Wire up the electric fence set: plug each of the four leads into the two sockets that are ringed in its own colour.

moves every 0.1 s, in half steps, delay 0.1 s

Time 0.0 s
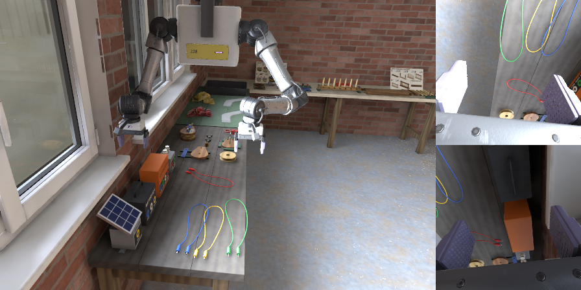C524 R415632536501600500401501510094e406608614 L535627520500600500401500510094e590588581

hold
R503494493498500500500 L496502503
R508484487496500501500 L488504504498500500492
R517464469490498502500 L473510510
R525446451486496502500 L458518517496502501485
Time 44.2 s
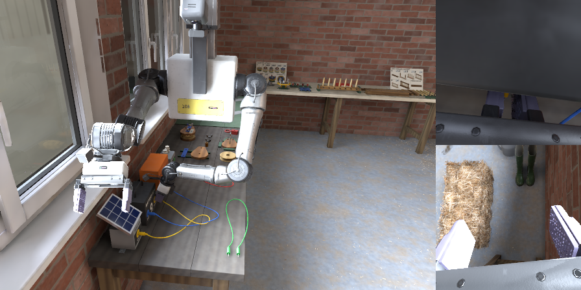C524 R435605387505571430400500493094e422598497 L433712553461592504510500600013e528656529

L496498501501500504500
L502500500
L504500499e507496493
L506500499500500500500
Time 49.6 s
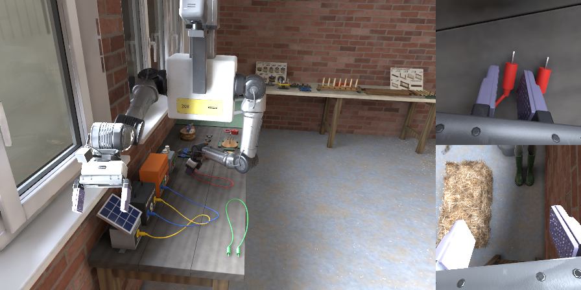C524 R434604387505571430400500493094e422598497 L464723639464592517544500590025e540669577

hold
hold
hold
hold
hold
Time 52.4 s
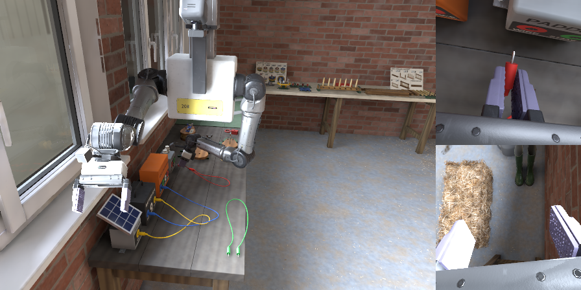C524 R434604388505571430400500493094e422598497 L452711640460592504510500599013e536668590

L472504513e471496509
L474500504
L472498501
L472496501500500502500
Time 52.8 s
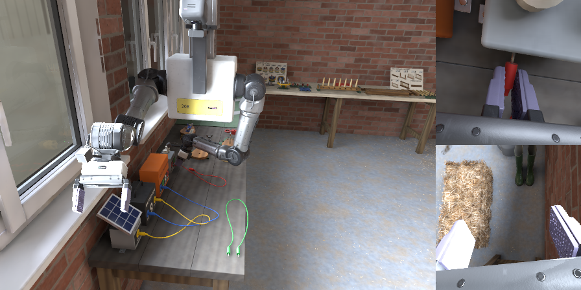C524 R434605387505571430400500493094e422598497 L446713644460591504510500599013e530667593

L472496501
L472494501501500504500
L470494501
L474494500
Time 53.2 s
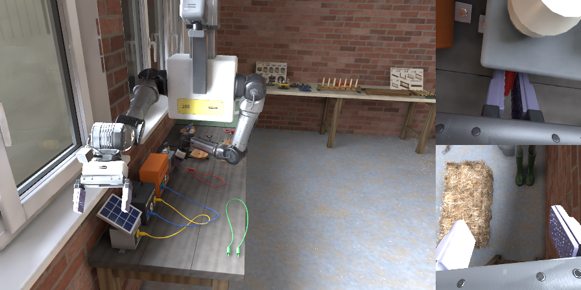C524 R435605387505571430400500493094e422598497 L443712644460592504510500599013e527666595

hold
hold
L484496501
L494498499
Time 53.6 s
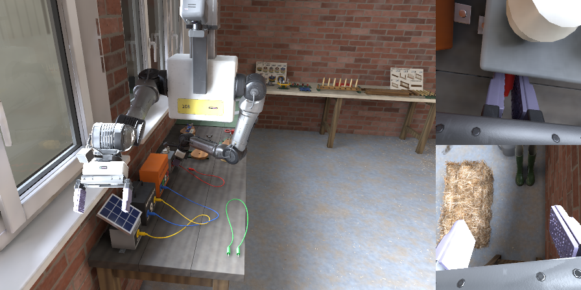C524 R435605387505571430400500493094e422598497 L443712644461592504510500599013e526666595

L498500500
L502500500500500502500
L504500499
hold
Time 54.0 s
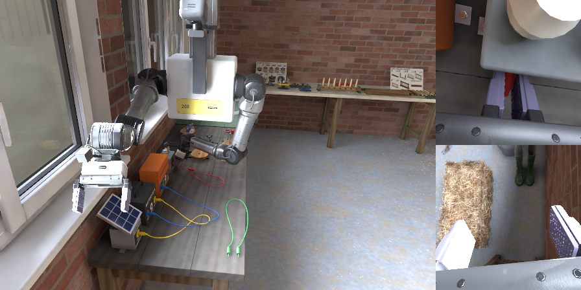C524 R434604387505571430400500493094e422598497 L443712644459591504510500599013e528666595

hold
L504500499500500500513
hold
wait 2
L502500500
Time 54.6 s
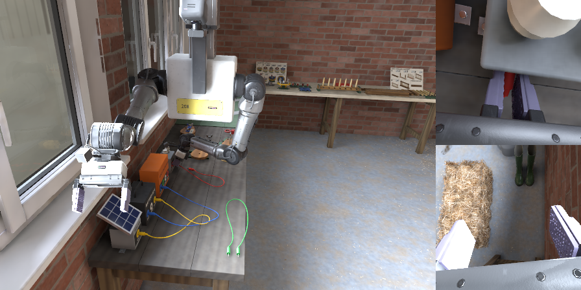C524 R434604387505571430400500493094e422598497 L443712644459591504510500599019e528666595

hold
L500500500
L506494499
L514486500
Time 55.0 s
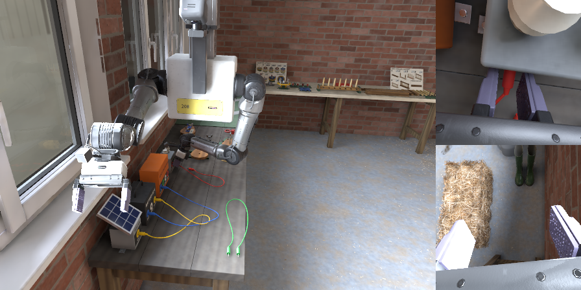C524 R434604387505571430400500493094e422598497 L443712644459591504510500599026e529666595

L528478499500502498500e518504489
L545474501499508494500e526506484
L571478500498520488500e537508478
L590484503497530482500e542508475
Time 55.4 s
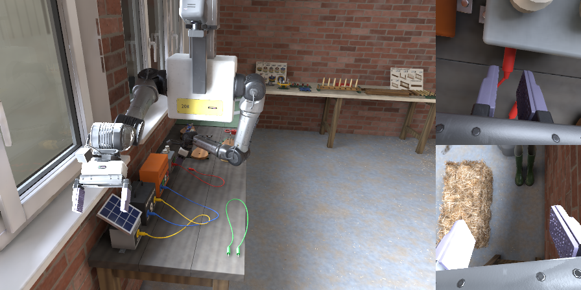C524 R434604388505571430400500493094e422598497 L449708644461592505512500599026e532667593

L600494506494536479500e540506473
L593502509492536479500e531504477
L570506507493530483500
L545506505496520488500
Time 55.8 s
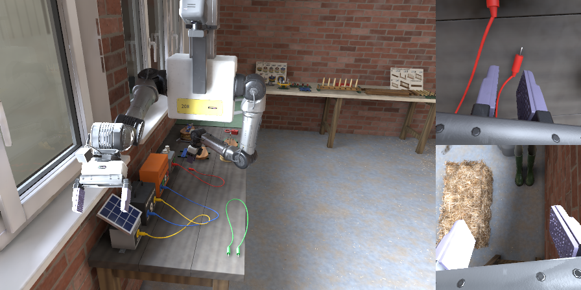C524 R434604387505571430400500493094e422598497 L468707645475596509535500594026e540668587

L522504500497510492500
L508502501
hold
hold
